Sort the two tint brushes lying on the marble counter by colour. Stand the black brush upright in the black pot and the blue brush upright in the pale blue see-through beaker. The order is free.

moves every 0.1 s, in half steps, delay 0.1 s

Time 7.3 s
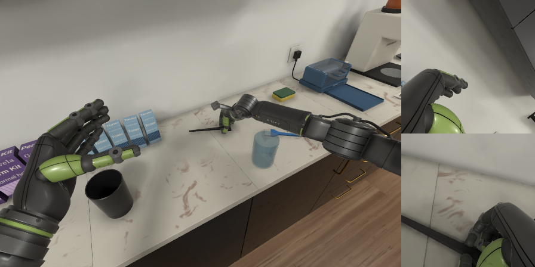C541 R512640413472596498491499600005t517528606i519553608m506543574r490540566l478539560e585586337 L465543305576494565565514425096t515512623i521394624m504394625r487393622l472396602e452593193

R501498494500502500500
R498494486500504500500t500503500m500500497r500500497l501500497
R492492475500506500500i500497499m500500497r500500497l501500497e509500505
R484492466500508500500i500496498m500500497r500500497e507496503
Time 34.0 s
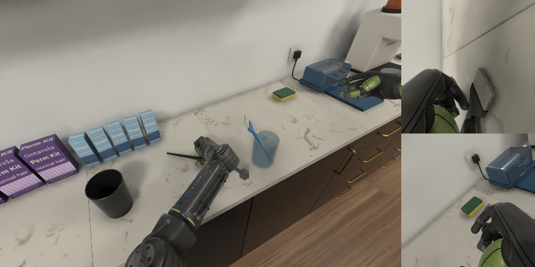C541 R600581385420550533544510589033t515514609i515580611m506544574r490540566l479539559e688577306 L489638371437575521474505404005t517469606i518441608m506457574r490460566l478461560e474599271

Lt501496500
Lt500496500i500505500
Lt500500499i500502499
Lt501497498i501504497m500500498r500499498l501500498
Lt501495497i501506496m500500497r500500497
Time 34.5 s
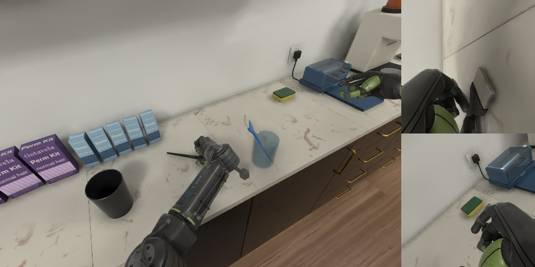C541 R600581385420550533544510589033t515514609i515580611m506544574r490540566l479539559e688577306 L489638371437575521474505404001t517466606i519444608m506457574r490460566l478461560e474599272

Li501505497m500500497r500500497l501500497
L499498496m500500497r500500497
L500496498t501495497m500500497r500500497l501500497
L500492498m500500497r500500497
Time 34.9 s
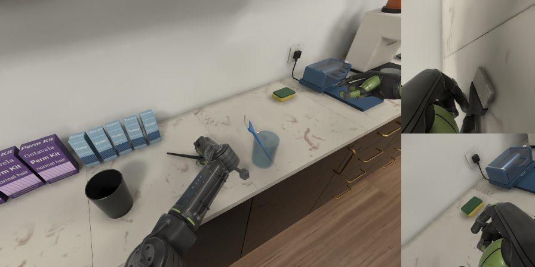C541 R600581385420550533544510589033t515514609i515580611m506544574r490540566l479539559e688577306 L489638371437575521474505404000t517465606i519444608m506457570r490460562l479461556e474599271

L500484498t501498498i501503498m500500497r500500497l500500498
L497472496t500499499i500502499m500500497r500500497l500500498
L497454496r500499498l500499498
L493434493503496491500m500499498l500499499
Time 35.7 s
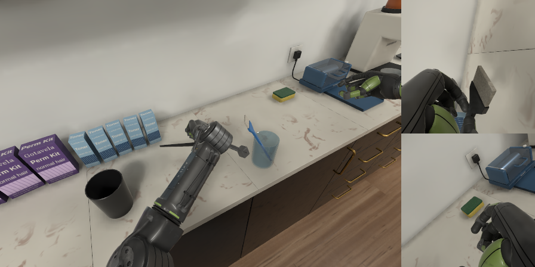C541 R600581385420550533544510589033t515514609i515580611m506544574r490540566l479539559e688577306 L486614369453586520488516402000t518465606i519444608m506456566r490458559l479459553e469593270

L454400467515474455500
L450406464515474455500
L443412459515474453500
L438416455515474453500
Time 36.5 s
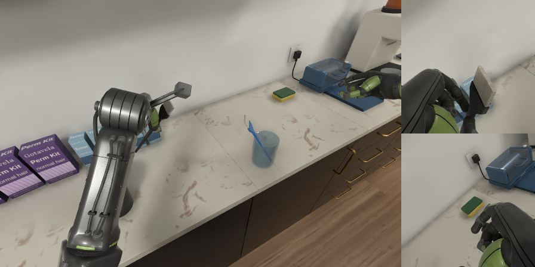C541 R600581385420550533544510589033t515514609i515580611m506544574r490540566l479539559e688577306 L463578351509594534543527414000t518465606i519444608m506456566r490458559l479459553e455586255

L415456441515474453500
L413466437515474453500
L410480436515474455500
L415492437513476457500
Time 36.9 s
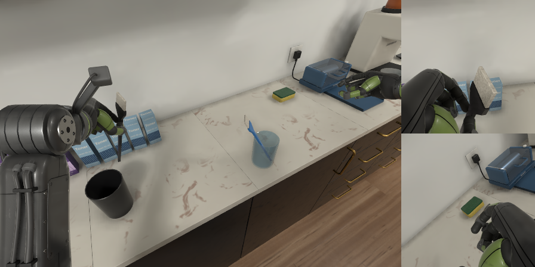C541 R600581385420550533544510589033t515514609i515580611m506544574r490540566l479539559e688577306 L445569339532581548567517427000t518465606i519444608m506456566r490458559l479459553e450586243

L426502445512480464500
L442510457509484470500
L461512470507488479500
L475510482504492487500
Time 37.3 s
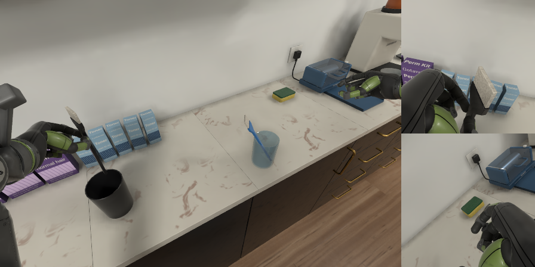C541 R600581385420550533544510589033t515514609i515580611m506544574r490540566l479539559e688577306 L430569329544566560579503439000t518465606i519444608m506456566r490458559l479459553e448590232

L489504492501496494500
hold
L502496498
hold
hold
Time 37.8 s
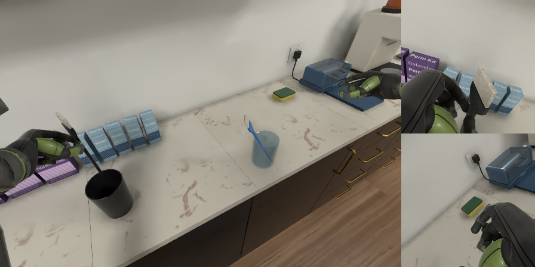C541 R600581385420550533544510589033t515514609i515580611m506544574r490540566l479539559e688577306 L428570327546564562581500441000t518465606i519444608m506456566r490458559l479459553e448591229

hold
L502498500
L504498499
L504498497502500500500
hold
L500498498
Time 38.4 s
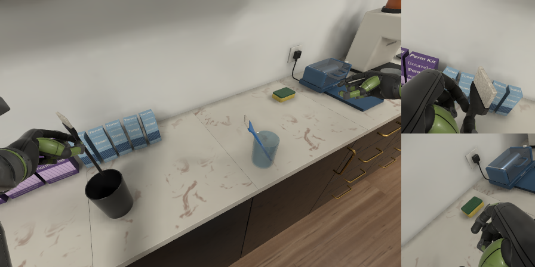C541 R600581385420550533544510589033t515514609i515580611m506544574r490540566l479539559e688577306 L428570327546564562581500441000t518465606i519444608m506456566r490458559l479459553e448591229

hold
L504510501
L507528505498500502500
L510552509494500503500
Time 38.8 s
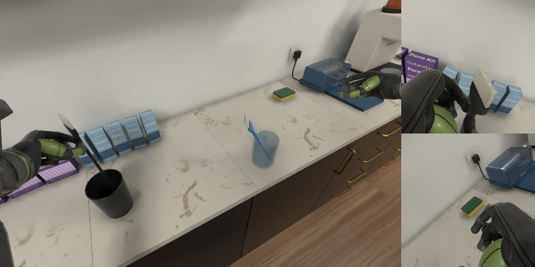C541 R600581385420550533544510589033t515514609i515580611m506544574r490540566l479539559e688577306 L429572328545563562581500441000t518465606i519444608m506456566r490458559l479459553e448592229

L512572512493500505500
L512584512493500505500
L510584511493500507500
L510572509493500507500
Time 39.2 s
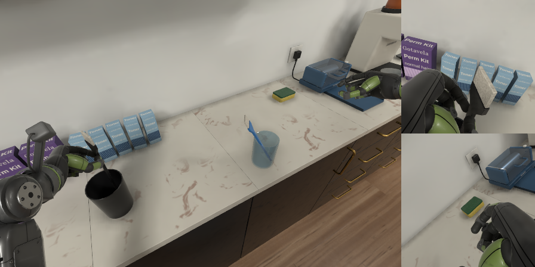C541 R600581385420550533544510589033t515514609i515580611m506544574r490540566l479539559e688577306 L431589331543568559581500441000t518465606i519444608m506456566r490458559l479459553e450598227

L507560507493498505500
L505544503495498505500
L504530501496500503500
L504518501496500503500
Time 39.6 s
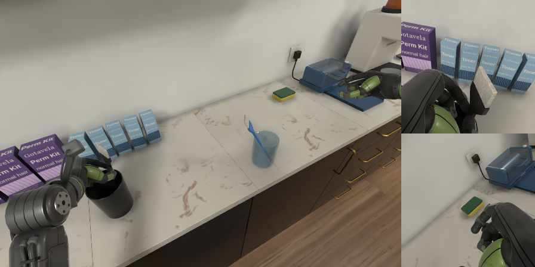C541 R600581385420550533544510589033t515514609i515580611m506544574r490540566l479539559e688577306 L432601332540573556581501441000t518465606i519444608m506456566r490458559l479459553e453603226

L502512500
L500506498
hold
hold
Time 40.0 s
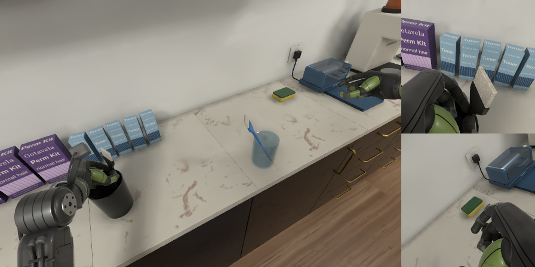C541 R600581385420550533544510589033t515514609i515580611m506544574r490540566l479539559e688577306 L432604332539574555581501441000t518465606i519444608m506456566r490458559l479459553e453604226

Lt499498499
Lt499499500i500502500
Lt500501500i500499500
Lt501503501i500497500
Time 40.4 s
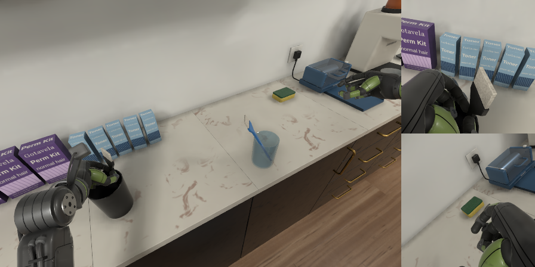C541 R600581385420550533544510589033t515514609i515580611m506544574r490540566l479539559e688577306 L432604332539574555581501441001t517466606i519444608m506456566r490458559l479459553e453604226

Lt501505500i500495499
Lt499514501i498483500m500501504r500501503l500501502
L502498498t497518503i496478503m500501505r500501505l501502503
Lt498513503i497482503m500500506l501502503
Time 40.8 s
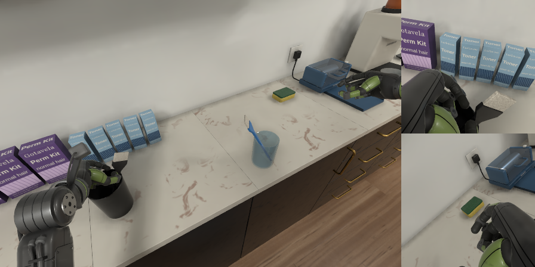C541 R600581385420550533544510589033t515514609i515580611m506544574r490540566l479539559e688577306 L432604332539574555581501441015t517475607i518434608m506456568r490459560l478460554e453604226

Lt498508502m500500504r500501504l501501503
Lm500500503r500500502l500500502
Lr500500502
L494496491t500501500m500500501l500500501
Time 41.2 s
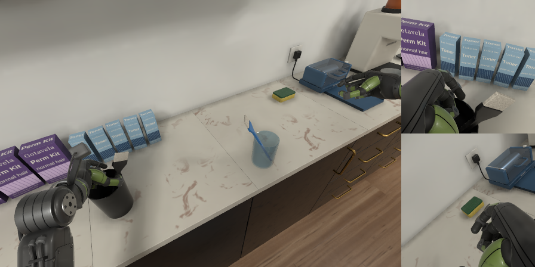C541 R600581385420550533544510589033t515514609i515580611m506544574r490540566l479539559e688577306 L432604332539574555581501441033t515486610i516420611m506457573r490460565l479461558e453604226

L489496480r500500501l500500501e493490481
L485488460l500500501
L486478439
L504460422
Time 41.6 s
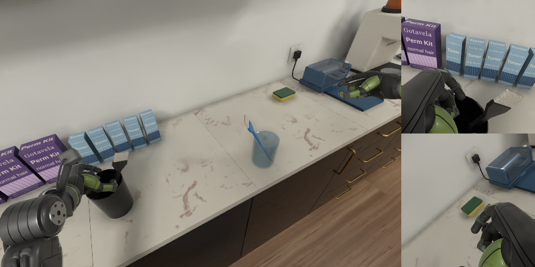C541 R600581385420550533544510589033t515514609i515580611m506544574r490540566l479539559e688577306 L430603327539574555581501442033t515487610i516420611m506456574r490460566l478461559e452602221

L528440410
L551428413
L566424422
L567432438
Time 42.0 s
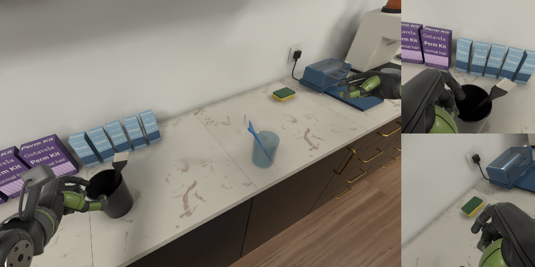C541 R600581385420550533544510589033t515514609i515580611m506544574r490540566l479539559e688577306 L437590308539574555581501442033t515487610i516420611m506456574r490460566l478461559e450596204

L557444452
L543458467
L531470477
L518482487
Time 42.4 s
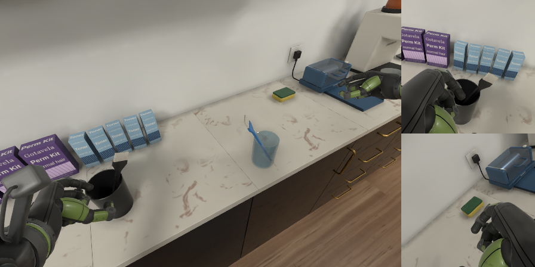C541 R600581385420550534544510589033t515514609i515580611m506544574r490540566l479539559e688577306 L449579299539574555581501442033t515487610i516420611m506456574r490460566l478461559e450590196

L507492493
hold
hold
hold
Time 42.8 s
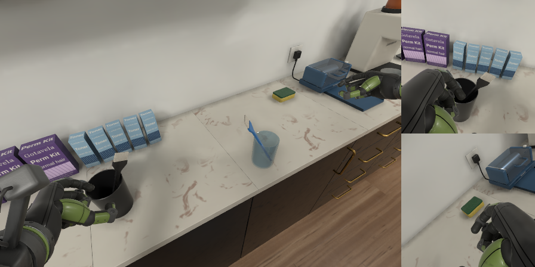C541 R600581385420550534544510589033t515514609i515580611m506544574r490540566l479539559e688577306 L450578298539574555581501441033t515487610i516420611m506456574r490460566l478461559e450589195

hold
hold
hold
hold
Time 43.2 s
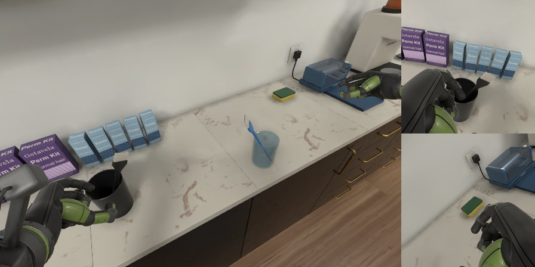C541 R600581385420550534544510589033t515514609i515580611m506544574r490540566l479539559e688577306 L450578298539574555581500441033t515487610i516420611m506456574r490460566l478461559e450589195

hold
hold
hold
hold
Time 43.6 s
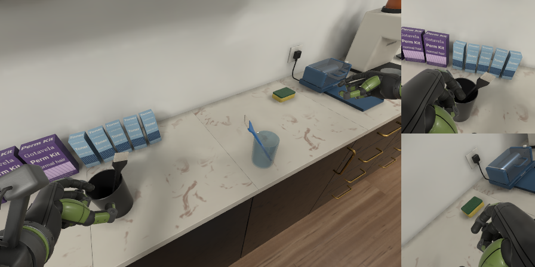C541 R600581385420550534544510589033t515514609i515580611m506544574r490540566l479539559e688577306 L450578298539574555581500441033t515487610i516420611m506456574r490460566l478461559e450589195

done
